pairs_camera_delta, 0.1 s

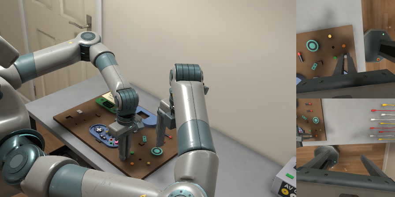R 76 167 991, -7 84 54, 58 47 -66, 128. L -93 221 1337, -7 84 54, -69 35 -63, 12. Base. Camera 945, 6 -84 -54

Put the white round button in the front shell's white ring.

R: position x=+0 y=+0 z=+0 rotation rx=+0.0 ry=+0.0 rz=-0.1 | L: position x=+0 y=-15 z=-6 grip=-2 | base forward=+0 left=+0 turn_left=+0.0
